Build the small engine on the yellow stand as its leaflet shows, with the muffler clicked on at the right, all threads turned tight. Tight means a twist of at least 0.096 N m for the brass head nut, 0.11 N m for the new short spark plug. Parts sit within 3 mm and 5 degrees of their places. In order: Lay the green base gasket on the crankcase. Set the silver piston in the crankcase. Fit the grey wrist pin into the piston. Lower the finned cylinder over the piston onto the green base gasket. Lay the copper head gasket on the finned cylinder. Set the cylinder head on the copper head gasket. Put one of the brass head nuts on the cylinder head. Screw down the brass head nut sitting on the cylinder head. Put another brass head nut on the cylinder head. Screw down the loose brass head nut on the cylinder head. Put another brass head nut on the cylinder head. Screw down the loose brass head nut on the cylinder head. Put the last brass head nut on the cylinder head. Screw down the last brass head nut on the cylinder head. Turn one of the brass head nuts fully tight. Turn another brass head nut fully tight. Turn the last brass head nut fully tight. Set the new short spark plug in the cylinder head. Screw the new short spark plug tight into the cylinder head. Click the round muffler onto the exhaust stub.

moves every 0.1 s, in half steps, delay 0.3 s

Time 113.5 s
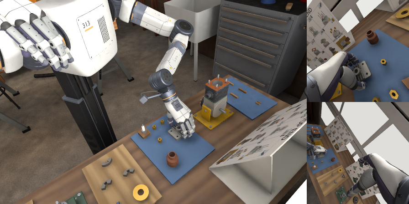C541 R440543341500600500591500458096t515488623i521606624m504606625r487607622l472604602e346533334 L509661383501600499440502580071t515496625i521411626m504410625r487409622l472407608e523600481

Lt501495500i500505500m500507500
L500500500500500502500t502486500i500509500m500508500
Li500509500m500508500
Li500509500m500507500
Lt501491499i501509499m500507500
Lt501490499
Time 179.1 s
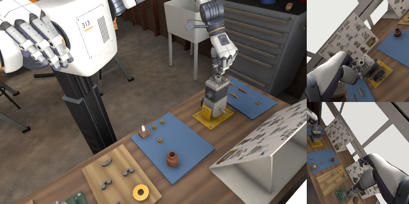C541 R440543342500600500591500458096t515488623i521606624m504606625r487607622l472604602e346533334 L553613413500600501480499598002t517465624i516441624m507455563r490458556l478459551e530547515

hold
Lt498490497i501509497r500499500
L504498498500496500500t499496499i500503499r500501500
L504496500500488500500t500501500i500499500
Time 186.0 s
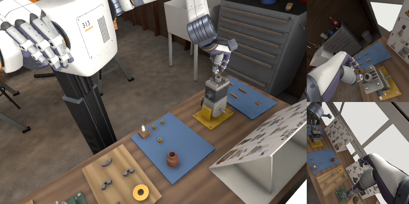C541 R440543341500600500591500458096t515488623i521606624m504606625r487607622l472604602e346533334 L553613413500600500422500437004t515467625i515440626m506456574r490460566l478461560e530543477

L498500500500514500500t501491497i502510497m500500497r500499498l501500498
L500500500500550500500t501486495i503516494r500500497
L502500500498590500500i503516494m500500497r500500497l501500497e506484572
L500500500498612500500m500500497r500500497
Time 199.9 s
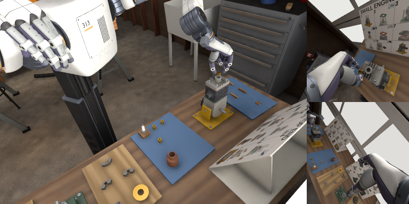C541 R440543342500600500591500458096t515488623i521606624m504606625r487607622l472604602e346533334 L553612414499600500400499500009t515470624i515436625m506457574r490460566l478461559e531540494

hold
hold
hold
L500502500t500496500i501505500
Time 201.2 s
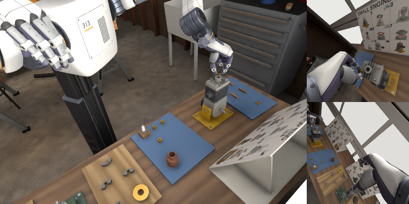C541 R440543341500600500591500458096t515488623i521606624m504606625r487607622l472604602e346533334 L553613413500600501403500523001t515466624i516443625m506456572r490460563l479461557e531540497

L500498500498538500500m500500497r500500497l500500498
L500498498500536500500t502474489m500500497r500500497l500500498
L500498498500536500500
L500498500500536500500m500500497r500499498l500499498e495498520
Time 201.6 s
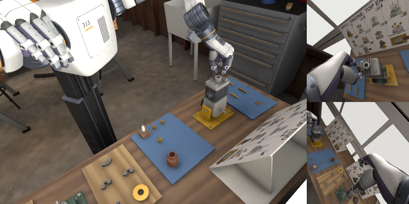C541 R440543341500600500591500458096t515488623i521606624m504606625r487607622l472604602e346533334 L553613413500600500418500557001t516465624i517443625m506456568r490460560l479461555e530542507

L500498500498534500500
L500498500500534500500m500500497r499499498
L500500500500534500500
L500498500500534500500t503473489m500499498r500499499l500499499
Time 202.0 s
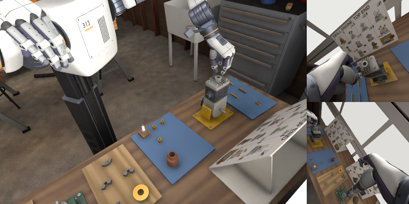C541 R440543342500600500591500458096t515488623i521606624m504606625r487607622l472604602e346533334 L553613413500600500432500574001t516465624i517443625m506456565r491459558l479460553e530542512

L500498500498522500500
hold
Lr499499499l500499499
hold
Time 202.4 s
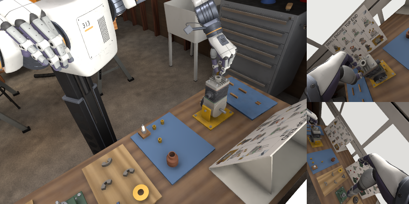C541 R440543342500600500591500458096t515488623i521606624m504606625r487607622l472604602e346533334 L553613413500600500450501586001t516466624i517443625m506455563r490458557l478459551e530544514

hold
hold
hold
L500498500502500502500
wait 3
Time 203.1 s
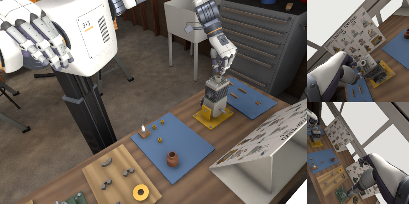C541 R440543341500600500591500458096t515488623i521606624m504606625r487607622l472604602e346533334 L553613413500600500450500586001t516465624i517443625m506455563r490458556l478458551e530544514

L500498502500494500500t501486495i502514494
L500496502500490498500t500501500i500501500
L500492502500486498500t500502500i500498500
L500490502500486500500t500504500i500497500
Lt500504500i500496500e498488498
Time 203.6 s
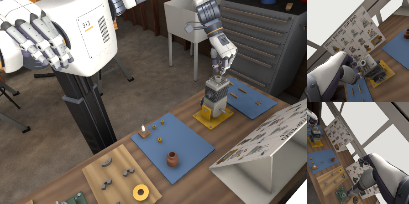C541 R440543341500600500591500458096t515488623i521606624m504606625r487607622l472604602e346533334 L553613413500600500447499585002t516466624i517442626m506455563r490458556l478458551e530544514

Lt500503500m500500501r500500501l500500501
L500500498500500500500i499498500m500501505r500500503l500502504
Lt499500500m500500506r500501503l500501503
L500502500500498500500m500501504r500502506l501502505
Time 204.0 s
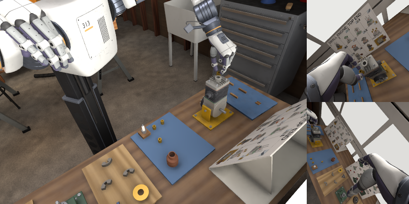C541 R440543342500600500591500458096t515488623i521606624m504606625r487607622l472604602e346533334 L553611414500600500441500581009t516470624i517437626m506455563r490458556l478458551e529542513

L498504500500496500500m500502505r500500504l500500503
L498506500500488500500i499500500r500500503l500500503
L498502500500460500500m500501503r500500502l501500502
L500496500500430500500m500500502r500500502
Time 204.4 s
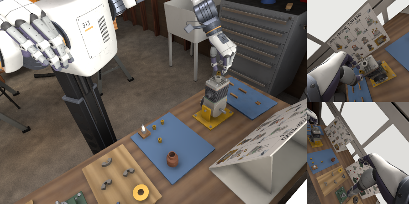C541 R440543341500600500591500458096t515488623i521606624m504606625r487607622l472604602e346533334 L553611414500600500440500580009t515471624i516437626m506456568r490459561l478460556e529542513

L500492498500412500500m500499502r500500502e506482442
L500494498500410500500r500500502l500500501e504480428
L502500498502410498500
L502506500502416498500m500499501r500501501l500501501
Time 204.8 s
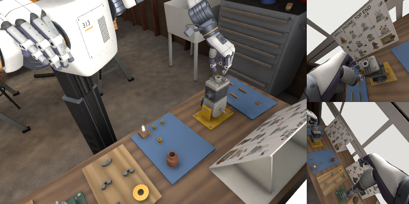C541 R440543342500600500591500458096t515488623i521606624m504606625r487607622l472604602e346533334 L553611414499600500413499549008t515471624i515436626m506458573r490459564l479460558e530540507

L500506500502444500500
hold
L500500502500496500500
hold
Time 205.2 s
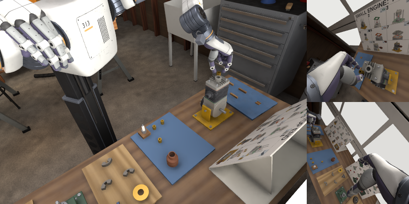C541 R440543341500600500591500458096t515488623i521606624m504606625r487607622l472604602e346533334 L553612413500600500400500499009t515471624i515436626m507457574r490460566l478461559e531539493

hold
L500502498t500495500i501506500
L500506498500502500500
L500506498500504500500i501507500
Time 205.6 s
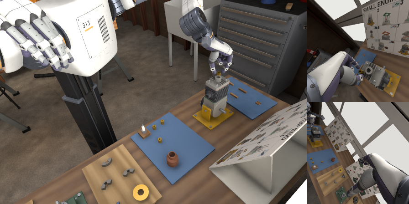C541 R440543342500600500591500458096t515488623i521606624m504606625r487607622l472604602e346533334 L553612414500600500400500494009t515471624i515436626m507457574r490460566l478461560e531539492

L500502500500504500500t500496500i500502499
L500500500500506500500t501491497i502512496m500500499r500500499l501500499e498492502
L500500500500510500500t502481493i504521491m500500497r500500497l501500497
L500500500500518500500t503473488i506529486
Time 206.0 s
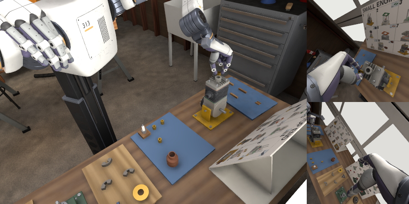C541 R440543341500600500591500458096t515488623i521606624m504606625r487607622l472604602e346533334 L553612413500600500400500496003t515467624i516441627m507456574r490460566l478461560e531540492

L500500500500524500500m500500497r500500497l501499497
L500500498500530500500m500500497r500500497l501499497
L500500500500534500500m500500497
L500500500500534500500m500500497r500500497l500500498
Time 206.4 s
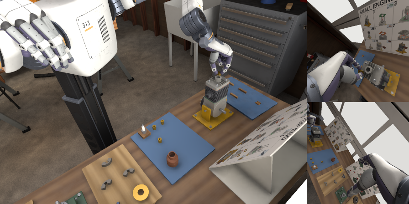C541 R440543341500600500591500458096t515488623i521606624m504606625r487607622l472604602e346533334 L553612413500600500400500505001t516465624i516442626m507456572r490460563l479461557e531539495

L500500500500536500500
L500500498500536500500m500500497r500499497l500500498e497500530
L500500498498536500500
L498500498500534500500t500474489m500500497l500499498
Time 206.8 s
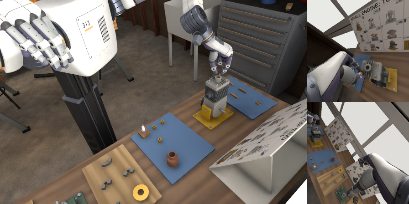C541 R440543342500600500591500458096t515488623i521606624m504606625r487607622l472604602e346533334 L553612413500600501404500528001t517465624i516442626m507456568r490460560l479460554e531540501

L500500498500536500500
L500500498500536500500t500475489i506529486m500499498r500499499l500499499
L500500500498532500500
L500500498498520500500e498498514
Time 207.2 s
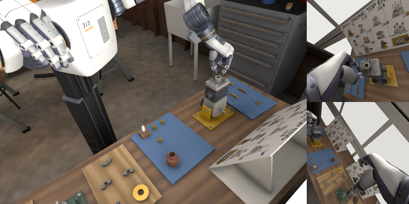C541 R440543342500600500591500458096t515488623i521606624m504606625r487607622l472604602e346533334 L553612413500600501416500554001t517465624i516442626m507456564r490459557l478459551e530541507

Lm500500499r500499499l500499500
L498500498500502500500
hold
Lt499480492i504522490
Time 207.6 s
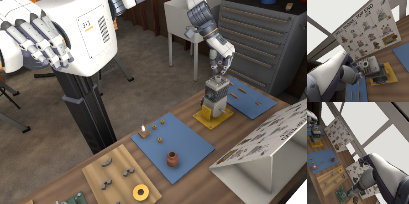C541 R440543342500600500591500458096t515488623i521606624m504606625r487607622l472604602e346533334 L553612413500600500425500566001t518465624i516442626m507455563r490458557l478459551e530541510

L500500500500494500500t499493498i501508498
L500498500500488500500t500501500i500499500
L498494498500486500500t500503500i499497500
L500492498500486500500t500505500i499496500
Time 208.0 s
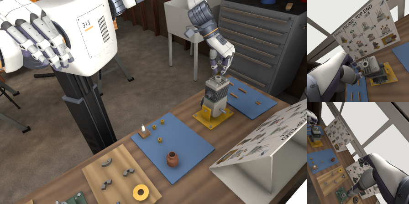C541 R440543342500600500591500458096t515488623i521606624m504606625r487607622l472604602e346533334 L553612414500600500424500565002t518466624i516441626m507455563r490458556l478458551e530541510

L500494500
Lt499502500i499497499m500500503r500501502l501502502
Lt498500500m500501504r500502506l500501503
Lm500501508l500501504
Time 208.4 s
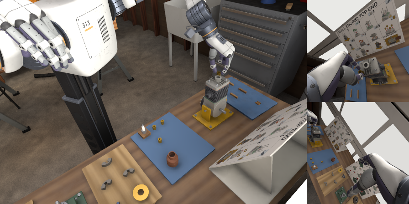C541 R440543341500600500591500458096t515488623i521606624m504606625r487607622l472604602e346533334 L553611413500600500419500559009t518470624i515437626m507455563r490458556l478458551e530540509

Lm499500505l500501503
Lt499500500m499499504r500500502l501502503
L490490498500498500500t499503500i500498500m500500502r500500502l501501503
L472476493m500500502r500500502
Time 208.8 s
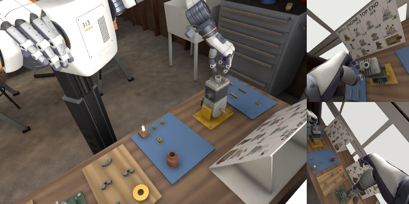C541 R440543342500600500591500458096t515488623i521606624m504606625r487607622l472604602e346533334 L553611413500600500419500559009t516470624i515435625m507456570r490460562l478460555e530540509

L444470485500494500500m500500502r500500502l500500502
L417480478502492500500m500500502r500500502l500500502e497472464
L399492473502490500500m500500502e497474448
L393496471500488500500e498478438
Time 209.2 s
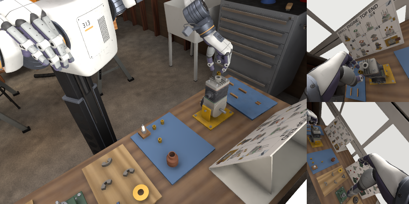C541 R440543342500600500591500458096t515488623i521606624m504606625r487607622l472604602e346533334 L545607411500600500417500556013t515473624i515433625m506456572r490460565l479461559e529538507

L393502471500488500500e498482430
L393506471500490500500e494484418
L401522473500490502500e492498412
L407544476500490502500e494512410
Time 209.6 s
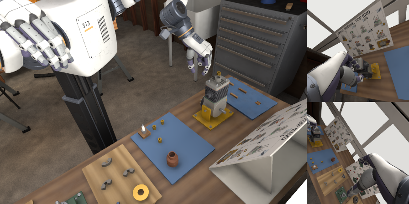C541 R440543341500600500591500458096t515488623i521606624m504606625r487607622l472604602e346533334 L526606406501600500414501550013t515473624i515433625m506456574r490460566l479461560e529533495

L421568480500492500500
L440588484500494500500
L454600487500494502500
L462604491e496570436
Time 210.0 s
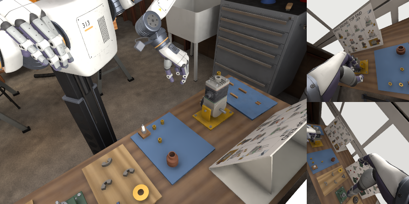C541 R440543341500600500591500458096t515488623i521606624m504606625r487607622l472604602e346533334 L507614401501600500410501545013t515473624i515433625m506456574r490460566l479461560e528535477

L464604491500496500500e495584444
L466602491e499622464
L470592491500496500500e498624482
L476574495e494600492
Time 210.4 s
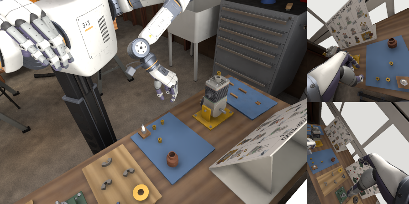C541 R440543342500600500591500458096t515488623i521606624m504606625r487607622l472604602e346533334 L499635399500600500409500542013t515473624i515433625m506456574r490460566l479461560e527550463

L484546498e492560494
L492520500e496526498
Le498510500
L500500500
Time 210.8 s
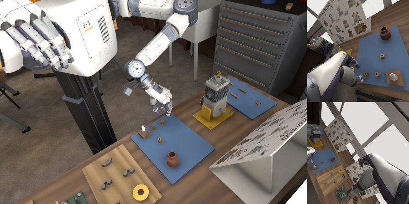C541 R440543341500600500591500458096t515488623i521606624m504606625r487607622l472604602e346533334 L493651397500600500408500540013t515473624i515433625m506456574r490460566l479461560e526571460

hold
L502508498t500498500i500502500
L502524498500498500500t501494499i501506499m500500498r500500499l500500499
L500534498t500498500i500501500m500501500r500500501l501500500e494546506
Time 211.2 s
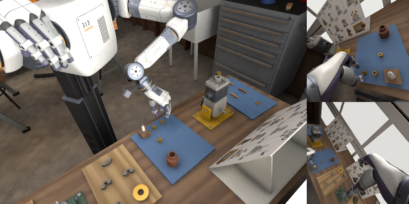C541 R440543341500600500591500458096t515488623i521606624m504606625r487607622l472604602e346533334 L493651397500600500408500540013t515473624i515433625m506456574r490460566l479461560e526572461

L500536498t500495499i500504499m500500499r500500499l500500499e494550510
L500528500t499500500i499500500m500500501r500500501l501500500
Lt500502501i500499501
Li500498501l500500501
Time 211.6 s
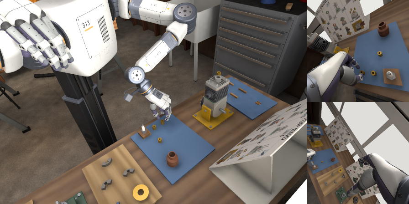C541 R440543341500600500591500458096t515488623i521606624m504606625r487607622l472604602e346533334 L493658397500600500408500539006t515468624i515437625m506457573r490460565l479461559e525579461

hold
L500500500t500501500
Lt500494500i500505500
hold
Lt500494500i500506500
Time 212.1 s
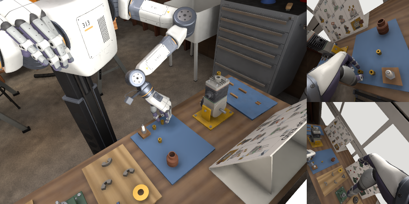C541 R440543341500600500591500458096t515488623i521606624m504606625r487607622l472604602e346533334 L493659397500600500408500539010t515471625i515435626m506457574r490460566l479461560e525581462

Lt500494500i501506500
Lt500496499i501504499
Lt500492497i501508497m500500498r500500498l500500498
Lt501488495i502512495m500500497r500500497l501500497
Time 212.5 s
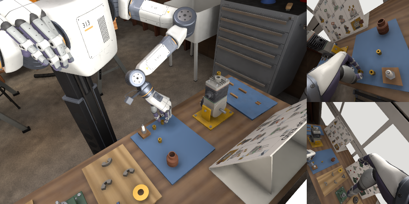C541 R440543341500600500591500458096t515488623i521606624m504606625r487607622l472604602e346533334 L493659397500600500408500539003t515466625i516440626m506456574r490460566l479461560e525581462

Li502511496m500500497
Lt502487496i502512496m500500497r500500497l501499497
Lm500500497r500500497
Lm500500497l500500498
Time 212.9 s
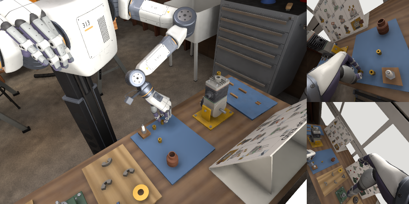C541 R440543341500600500591500458096t515488623i521606624m504606625r487607622l472604602e346533334 L493659397500600500408500539001t515465624i516441625m507456571r490460564l479461557e525581462

Lm500500497r500500497l500500498
hold
L502484500500498500500m500500497r499500497l500499498
L508454500
L522426501500492500500m500500497r500499498l500499498
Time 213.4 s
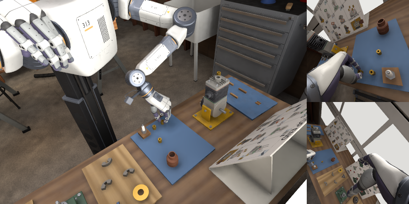C541 R440543341500600500591500458096t515488623i521606624m504606625r487607622l472604602e346533334 L493659397500600500408500539001t515465624i516441626m507456567r491460560l479460554e525581462

L538412501500486500500e516444516
L552406501500482500500e517440524
L558402500500480500500m500499499r499499499l500499499e515440526
L558404500500478500500e511444524
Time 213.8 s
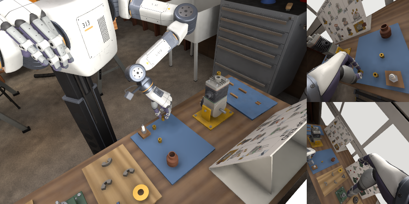C541 R440543341500600500591500458096t515488623i521606624m504606625r487607622l472604602e346533334 L497646397500600500406500534001t515465624i516441626m507456564r490459557l478459552e528573464

L558406500500478500500e507444524
L564410502500478500500r500498499
L570416502502476500500
L582428500502470500500
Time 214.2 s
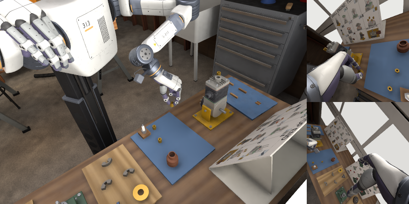C541 R440543341500600500591500458096t515488623i521606624m504606625r487607622l472604602e346533334 L508629397500600500402500521002t515465624i516441626m507455563r490458556l478458551e530561470

L592444500500468500500
L602462501500464500500e502480514
L606476501500462498500e498486500
L596490501500466498500e498496496
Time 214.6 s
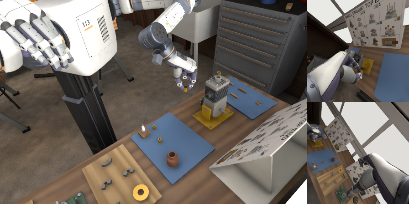C541 R440543342500600500591500458096t515488623i521606624m504606625r487607622l472604602e346533334 L523612398500600500400500503002t515465624i516441626m507455563r490457555l478458551e531554474

L578496500500472498500e498502492
L552500501500482500500
L522502501500492500500
hold
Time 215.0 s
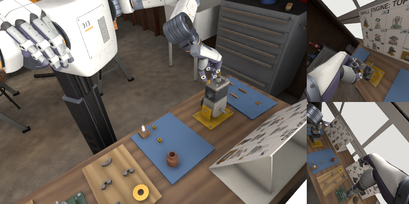C541 R440543341500600500591500458096t515488623i521606624m504606625r487607622l472604602e346533334 L544608398500600500402500478002t515465624i516441626m507455563r490457555l478458551e531553474

hold
L498500500500500498500
hold
L500500500
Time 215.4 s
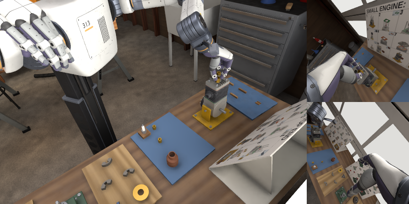C541 R440543342500600500591500458096t515488623i521606624m504606625r487607622l472604602e346533334 L548608398500600500404500472002t515465624i516441626m507455563r490457555l478458551e531553474

hold
L500502500
L498510500500500498500
L498518498502500496500
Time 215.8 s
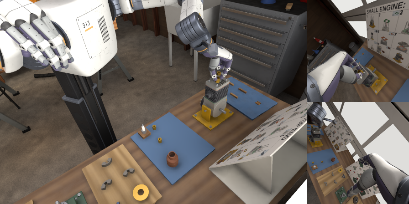C541 R440543341500600500591500458096t515488623i521606624m504606625r487607622l472604602e346533334 L548608398500600500404500472002t515465624i516441626m507455563r490457555l478458551e531553474

L498520498
L500516498
L500510500
hold
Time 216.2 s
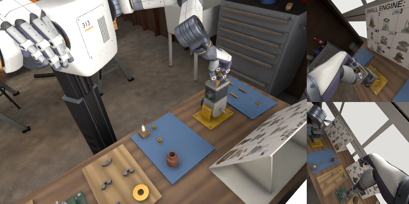C541 R440543341500600500591500458096t515488623i521606624m504606625r487607622l472604602e346533334 L548611398502600501404502472002t515465624i516441626m507455563r490457555l478458551e531555473

L500502500
hold
L500502500500506500500
L500502500500538500500
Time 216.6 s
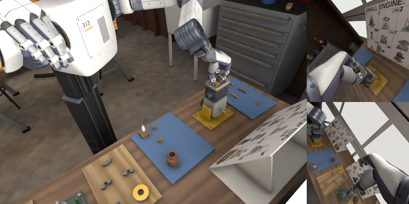C541 R440543342500600500591500458096t515488623i521606624m504606625r487607622l472604602e346533334 L548612398502600501404502472002t515465624i516441626m507455563r490457555l478458551e531555473

L500502500500572500500e512488564
L500502500500592502500
L500502500500596502500
L502502500498596500500e506502586
L502502500498596500500
